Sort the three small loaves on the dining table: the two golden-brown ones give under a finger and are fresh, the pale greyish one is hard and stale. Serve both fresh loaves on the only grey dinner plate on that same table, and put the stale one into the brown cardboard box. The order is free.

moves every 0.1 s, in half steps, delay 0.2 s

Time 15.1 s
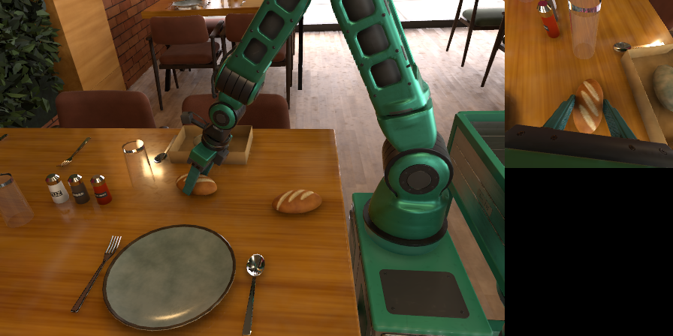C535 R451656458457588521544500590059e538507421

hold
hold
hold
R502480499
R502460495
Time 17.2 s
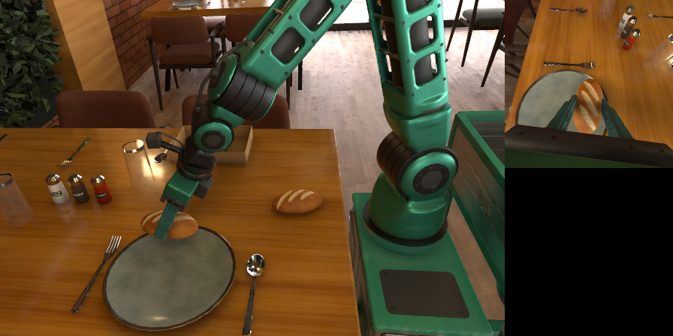C535 R447637392453588511523500597058e553501403

R495510414498492501500
R498514428501492502500
R500516444501494502500
R500514457
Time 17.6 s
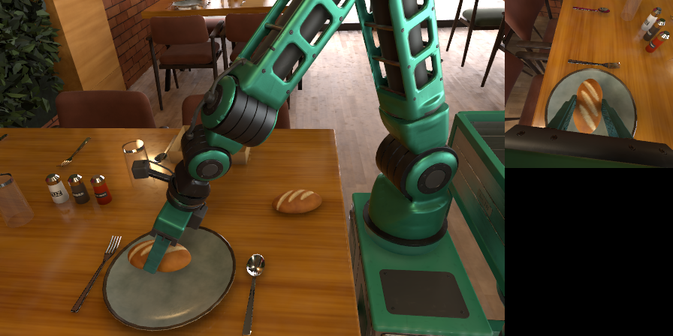C535 R445640373452588508517500599058e547504397

R500506479
hold
hold
R504518498
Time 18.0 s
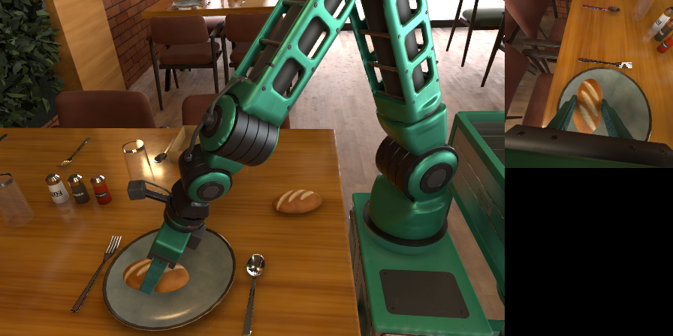C535 R445642367452587508516500599058e543505394

R503536496
R503542496
R504534498
R503528501
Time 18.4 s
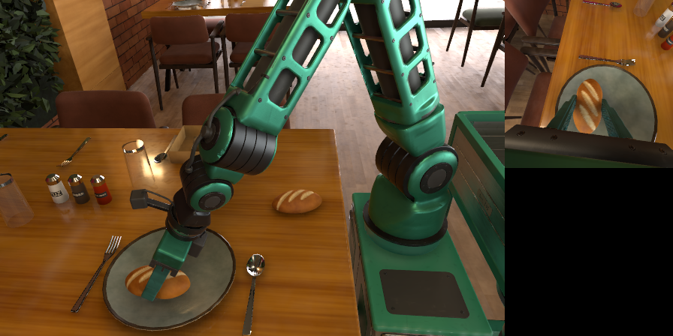C535 R445648366452587507516500599058e539507393

R503518501
hold
hold
R502498499
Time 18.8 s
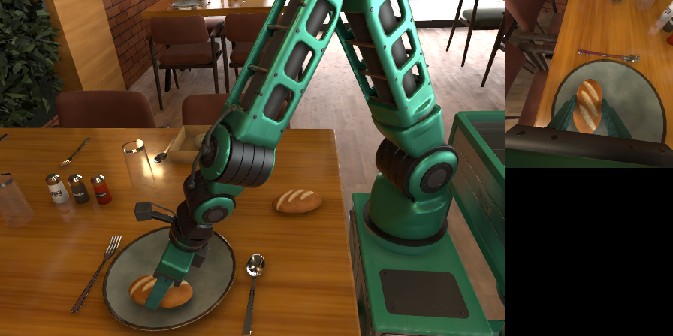C535 R445653367452587507516500599058e535509391

hold
hold
hold
R502496499
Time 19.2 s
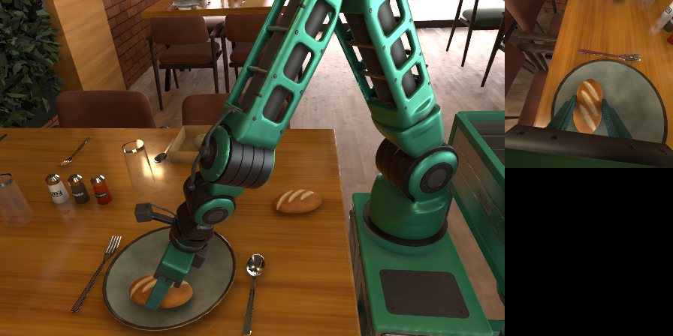C535 R445653367452587507516500599058e535509391

hold
hold
R502498499
hold
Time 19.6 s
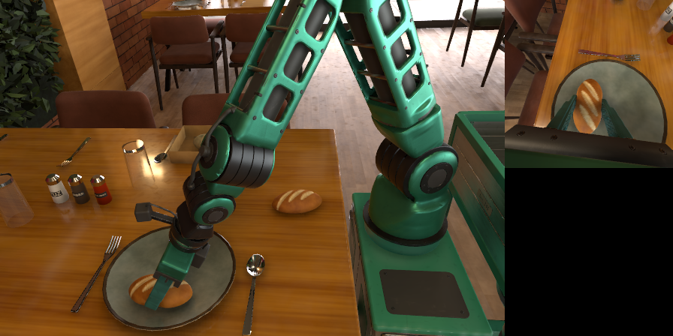C535 R445653367452587507516500599058e535509391

hold
R502498499499500498522
hold
hold
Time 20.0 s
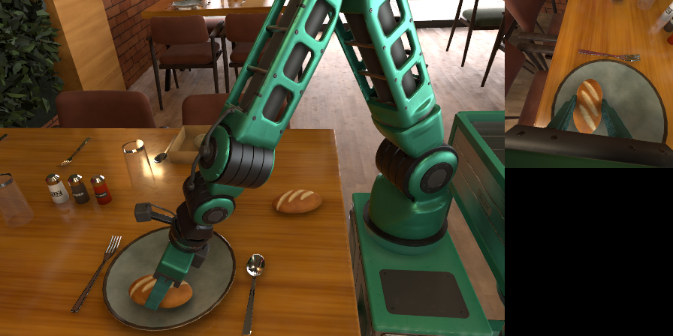C535 R445653366452588507516501599058e535509391

hold
hold
hold
R504488500
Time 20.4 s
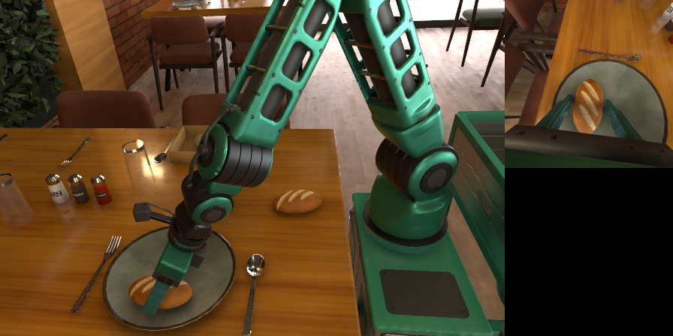C535 R445653366453588507516501599080e535509391

R508470498
R514450497
R519432497
R531424506502498495500
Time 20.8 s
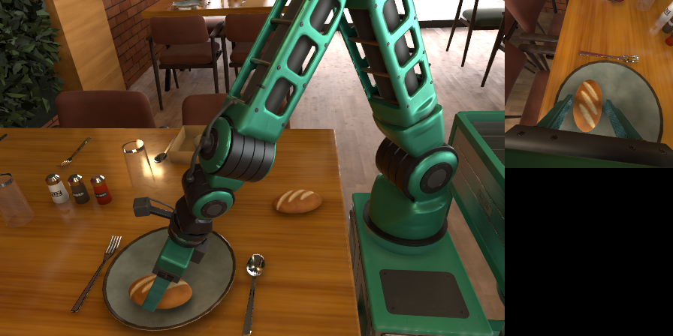C535 R446648366453588507516501599080e540506393

R545422521501494484500
R563434542500494478500
R573462561499492476500
R577488573498492474500
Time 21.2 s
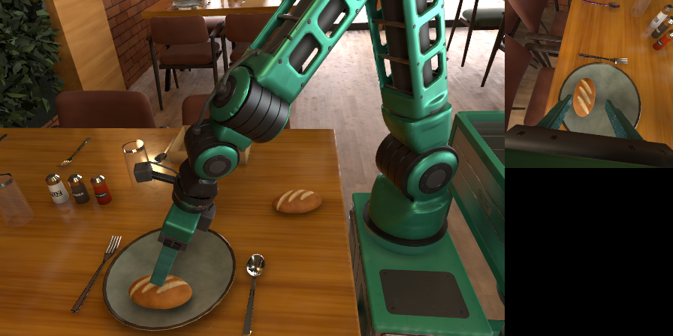C535 R456632371461592506513499599080e557500400

R581498580498492471500
R580502578499492473500
R581502581499494473500
R580502582499494473500
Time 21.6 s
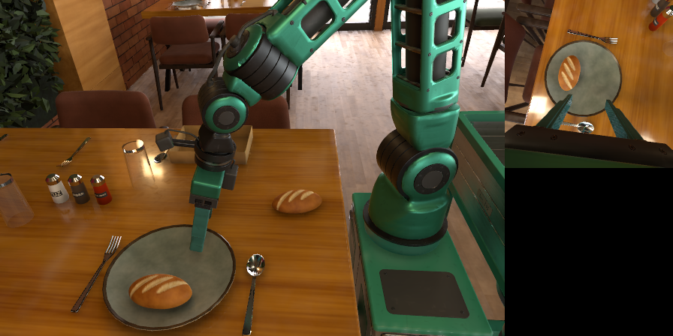C535 R472631388478598503506498600080e569498406

R581502584498492471500
R581500581498492471500
R581500581499494473500
R582500583499494473500
